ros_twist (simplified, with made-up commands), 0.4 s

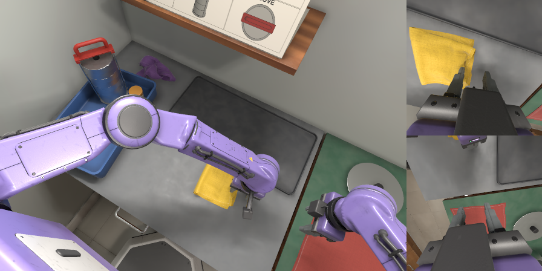R 455 -289 152, -1 8 -100, 100 9 0, 46. L 458 -106 32, -1 6 -100, 15 -99 -6, 44. Base. Camera 219 -79 798, 40 22 -89, 55 -84 4

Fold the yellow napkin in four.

right_twist: {linear: {x: 0.000, y: 0.000, z: 0.000}, angular: {x: 0.00, y: 0.00, z: 0.00}}
right_gripper: {position: 0.046}
left_twist: {linear: {x: -0.001, y: 0.042, z: 0.047}, angular: {x: 0.04, y: 0.01, z: 0.00}}
left_gripper: {position: 0.044}
cmd_vel: {linear: {x: 0.000, y: 0.000}, angular: {z: 0.000}}
